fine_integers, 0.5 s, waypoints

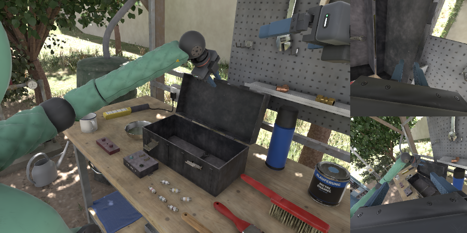R 393 -451 553, 89 38 -23, 35 -92 -18, 110. L 840 -385 336, 49 -49 -72, 53 -49 70, 26. Camera -60 -255 602, 90 3 -43, 4 -100 2
39319,-45107,55333,-21978,-2377,-16765,11000,83981,-38460,33631,22049,9502,3620,2588

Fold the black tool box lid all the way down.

39304,-45061,55354,-21967,-2393,-16775,11000,85991,-39249,34973,22130,9619,3903,2588
